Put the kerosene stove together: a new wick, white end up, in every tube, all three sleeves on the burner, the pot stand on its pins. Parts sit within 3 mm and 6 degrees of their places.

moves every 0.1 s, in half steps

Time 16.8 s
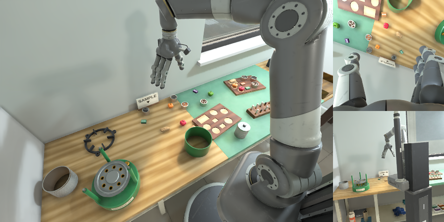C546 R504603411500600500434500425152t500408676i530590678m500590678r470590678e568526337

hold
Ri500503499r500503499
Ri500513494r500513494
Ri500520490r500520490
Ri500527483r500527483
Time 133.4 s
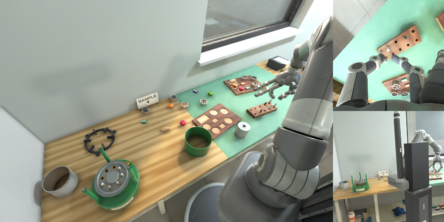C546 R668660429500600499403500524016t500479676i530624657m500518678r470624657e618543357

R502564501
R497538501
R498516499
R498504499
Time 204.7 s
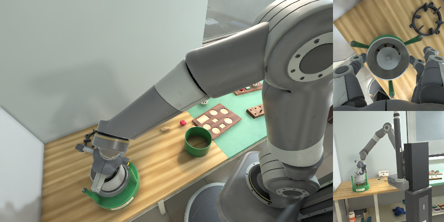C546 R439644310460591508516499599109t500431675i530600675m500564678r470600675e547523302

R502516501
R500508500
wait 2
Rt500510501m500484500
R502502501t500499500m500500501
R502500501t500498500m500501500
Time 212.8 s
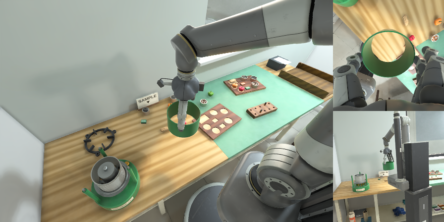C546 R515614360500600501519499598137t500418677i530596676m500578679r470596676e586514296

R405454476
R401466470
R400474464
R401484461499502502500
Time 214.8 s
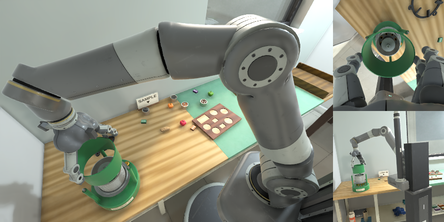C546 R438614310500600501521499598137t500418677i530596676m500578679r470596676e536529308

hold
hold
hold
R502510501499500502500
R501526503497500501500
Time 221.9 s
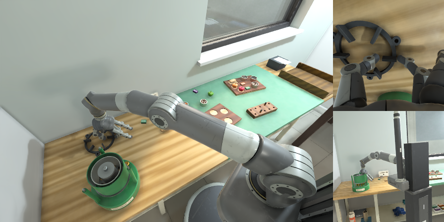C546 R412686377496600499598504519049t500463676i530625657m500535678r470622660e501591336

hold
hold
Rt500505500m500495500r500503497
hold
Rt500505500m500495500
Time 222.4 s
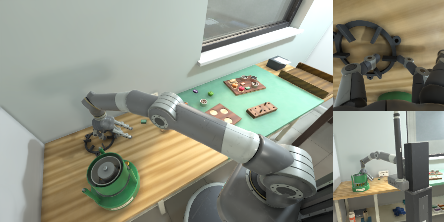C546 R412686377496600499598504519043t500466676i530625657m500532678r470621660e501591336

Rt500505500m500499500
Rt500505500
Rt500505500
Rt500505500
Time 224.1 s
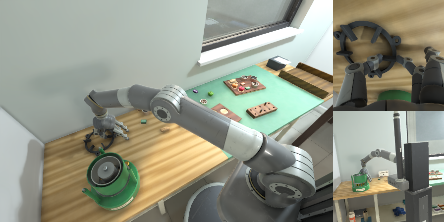C546 R412683377491600498598509518032t500473675i530601674m500529677r470600674e503584338

R500436500r500496502
R501414498
R502400496i500498500r500497501
R504406493t500519493i500498501m500477489r500498501
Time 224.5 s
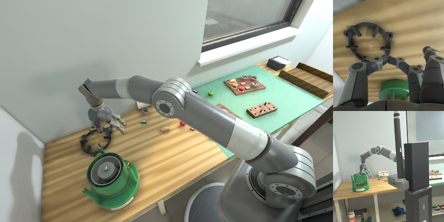C546 R412665377490600499598510519000t500488670i530598675m500505669r470596676e506575336

R504412491499496502500i500497501m500480491r500498501
R505426489500492500500t500494506i500528481m500510509r500529481
R505462494t500495505i500528481m500509508
Rt500498503m500506506
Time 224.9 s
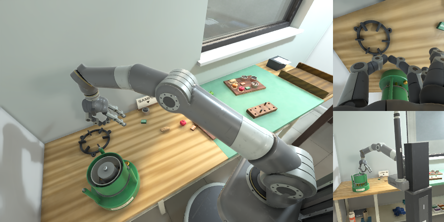C546 R413650375490599499597510522002t500485675i530617663m500511676r470617663e508568334

R499506502498500499500t500502501m500499502
R500500500t500504500m500495500
Rt500504500m500494500
Rt500504500
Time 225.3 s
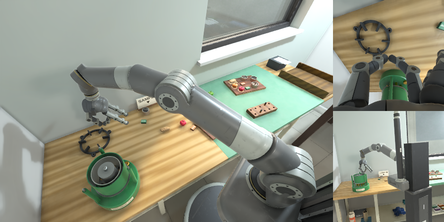C546 R413651375490599498597510522000t500487676i530624657m500509678r470624657e508569334

R500500500t500502499m500495498
R497510501t500498499m500500498
R492526503503500499500t500487500m500512499
R486542502507500499500t500480500m500524500
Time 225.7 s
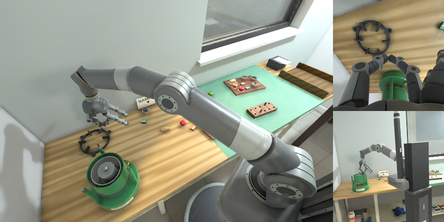C546 R412654375491600499597509522002t500485675i530624657m500511677r470624657e507571334

R482548500512498499500t500478501m500524501
R484550501513498500500
R481552502513500500500t500491500
R483554503514500498500
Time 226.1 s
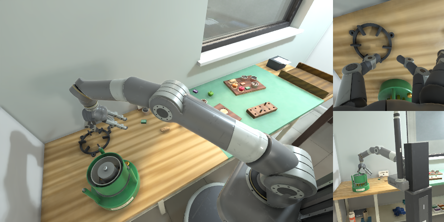C546 R409663375491599506597507524044t500465676i530624657m500533678r470624657e503577332

R481552502514498498500
R484542501
R490530502504500500500
R494516504
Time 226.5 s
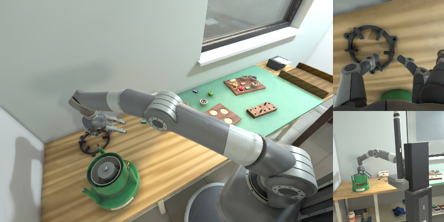C546 R405674376493599514597504525048t500463676i530624657m500534678r470624657e499585329

R497506501
R500500500
hold
R500500500
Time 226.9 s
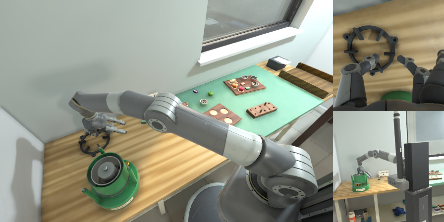C546 R405675376492599514597504525048t500463676i530624657m500535678r470624657e499586329

hold
hold
hold
R502512501
R502526501
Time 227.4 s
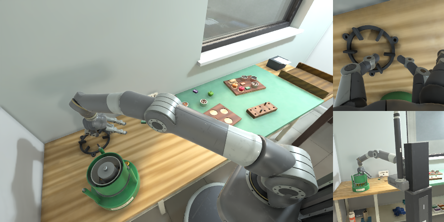C546 R405677376492599514597504525048t500463676i530624657m500535678r470624657e499586329

R500538500
R500540500
R500532500
R500522500
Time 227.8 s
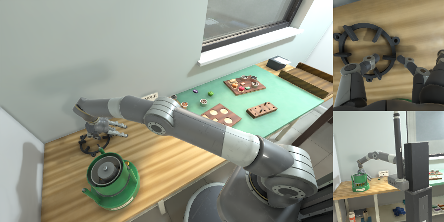C546 R405684376493599514597504525048t500463676i530624657m500535678r470624657e498590330

R502512501
hold
hold
R500500500
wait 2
R500500500
hold
Rt500504500m500495500
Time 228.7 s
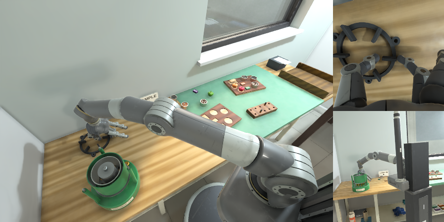C546 R405686376492599514597504525048t500463676i530624657m500534678r470624657e498591330

Rt500505500
Rt500505500m500495500
Rt500505500m500495500
Rt500505500m500499500
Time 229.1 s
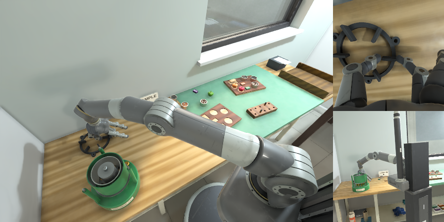C546 R405686376493599514597504525039t500468676i530624657m500530678r470624657e498591330

Rt500505500
Rt500502500m500501500
Rt500509497i500497503m500482495r500498501
Rt500519493i500494505m500466487r500495504
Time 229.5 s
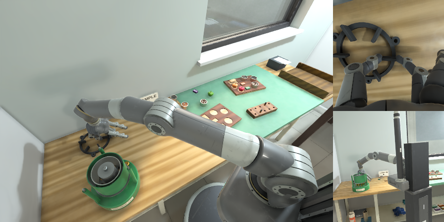C546 R405686376493599514597504525034t500471676i530623658m500528678r470623659e498591330

Rt500527488i500493506m500456479r500493506
Ri500492506r500492506
Rt500528489i500492506r500492506
R500496500i500492506r500492506
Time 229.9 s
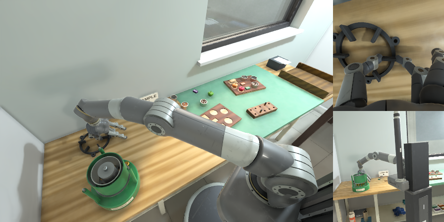C546 R405686376493599514597504525032t500472675i530614666m500527678r470614666e498591330

R500496500501500503500i500492505m500457480r500492505
R500492500i500492505r500492505
R500488500498500504500i500492505r500492505
R500486500497498505500i500492505r500492505
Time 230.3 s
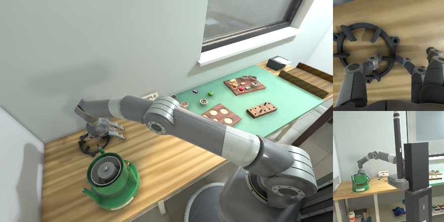C546 R405685376491599514597505525032t500472676i530604672m500527678r470604672e498589330

R502482501498498508500i500492504m500458480r500492504
R502478501498500508500
R500476500499500506500
R500480500t500529487i500497501r500497501
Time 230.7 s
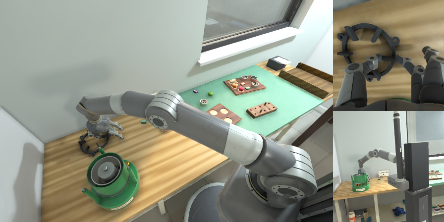C546 R405682377488598514596508525032t500471676i530597675m500527677r470597675e500584331

R500480500
R500486500498500504500
hold
R500494500499500506500
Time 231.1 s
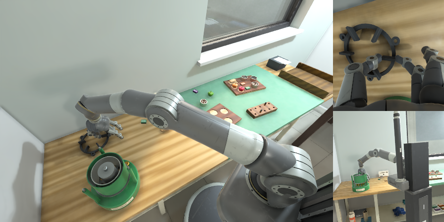C546 R405681376488598513596509525033t500471676i530595676m500527677r470595676e500583331

hold
hold
hold
hold
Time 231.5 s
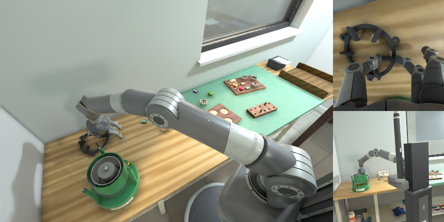C546 R405681376487598513596509525033t500471676i530595676m500527677r470595676e501582330

R500492500
hold
hold
R500490500
hold
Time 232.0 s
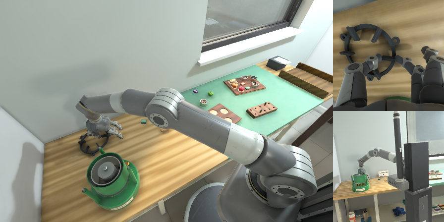C546 R405681376487598513596509525033t500471676i530595676m500527677r470595676e501582330

R500488500
R500488500
hold
R500490500
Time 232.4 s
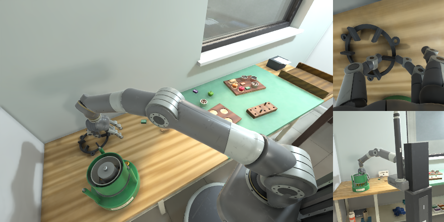C546 R405680376487598513596509525033t500471676i530595676m500527677r470595676e501581330

Rt500530487m500459481
hold
hold
R500500500
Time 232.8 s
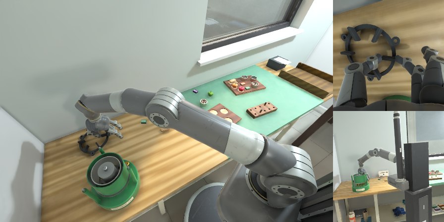C546 R405679376487598513596509525033t500471676i530595676m500527677r470595676e501581330

R500506500
R500510500
R500510500499500502500
R500510500501500498500
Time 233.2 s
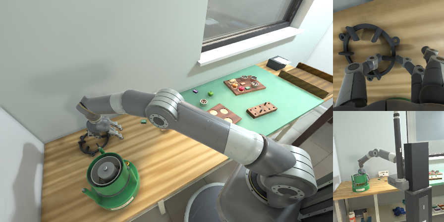C546 R405682376487598513596509525033t500471676i530595676m500527678r470595676e500583331

R498510499502500496500
R498510499500502496500
R500506500500502496500
R502502501501500498500
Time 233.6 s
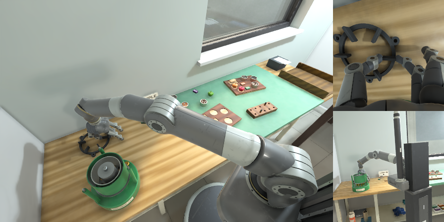C546 R404685376491599514597506524032t500473675i530595676m500528678r470595676e498589330

hold
Rt500527489m500457479
hold
R500494500498500504500
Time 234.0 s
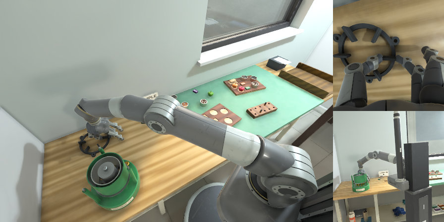C546 R405685376491599514597506525032t500473675i530595676m500528678r470595676e498588330

hold
hold
hold
hold
Rt500526490m500458481
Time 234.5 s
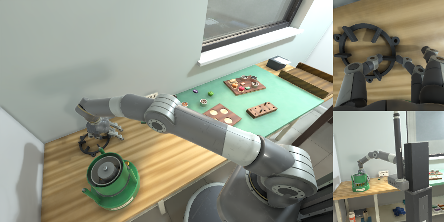C546 R405685376490599513597507524032t500473675i530595676m500528678r470595676e499588330

R500502500502500496500t500513496m500479493
R500504500501500494500t500499500m500500501
R499506502498500490500t500498500m500501500
R499508502495500488500t500497500m500502499
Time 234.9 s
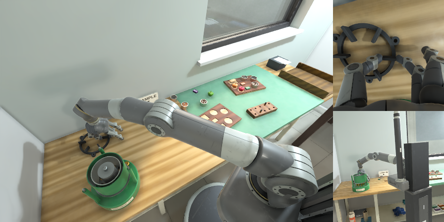C546 R404685377494599513597502525036t500471675i530595676m500530680r470595676e497594330

R499510502494500490500t500496500m500503499
R502506501495498496500
R503504499496498498500i500502499m500502500r500502499
R501502498498500499500t500498500i500511494r500511494
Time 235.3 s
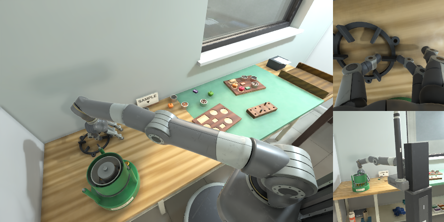C546 R404686377499599510597499525042t500468675i530595676m500533678r470595676e496608332

R500504500i500520489m500500499r500517491
Rt500498501i500519489r500516491
Rt500502501i500519486m500495500r500520486
Rt500503501i500512490
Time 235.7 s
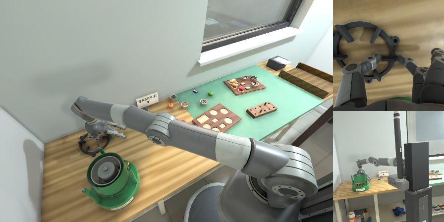C546 R404686377499600510597499525041t500467675i530617663m500532678r470615665e496610332

Rt500504500m500496500
Rt500505500m500500499
Rt500505500m500500499
Rt500505500
Rt500501500m500499500
Rt500510497i500498502m500483496r500498501
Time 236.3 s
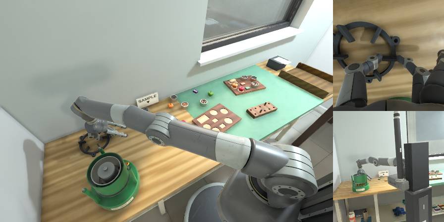C546 R404686376498600510597499525037t500471676i530624657m500531678r470624657e496610332

Rt500520492i500495504m500467488r500495504
Rt500528488i500493506m500458481r500493506
Ri500492506r500492506
Rt500528488i500492506m500459481r500492506
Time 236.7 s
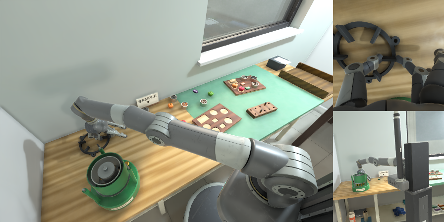C546 R404686377499600510597499525032t500473675i530618662m500528677r470617663e496610332

Ri500492506r500492506
R503498499i500492505r500492505
R503494499i500492505r500492505
R500488500i500492505r500492505
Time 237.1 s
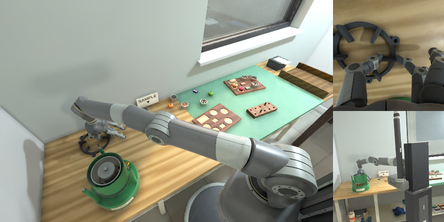C546 R405686376499600510597498525032t500473675i530608669m500528677r470607670e496608332

R500482500i500492504r500492505
R500478500i500492504r500493504
R500472500i500493504r500496502
R497476501
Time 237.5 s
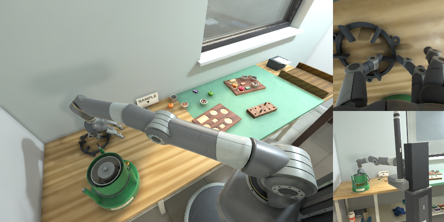C546 R405683376500600510597498525032t500473675i530599674m500528677r470599675e496606332

R497476501i500496502r500499500
R500476500
R499474502r500498501
R497480501r500497501
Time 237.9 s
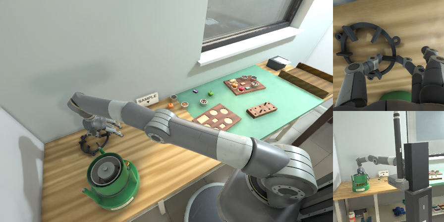C546 R405679376500599510597498525032t500473676i530595676m500528677r470598675e496605331

R497484501
R497486501
R497484501
R497488501498500504500
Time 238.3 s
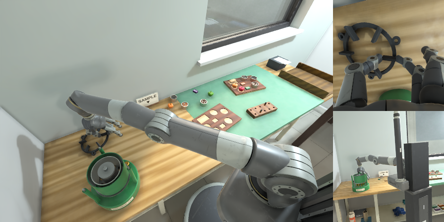C546 R405677376500599510597497525033t500472676i530595676m500528677r470595676e496605331

R496488503
R497488501
R496486503500500504500
R496486500
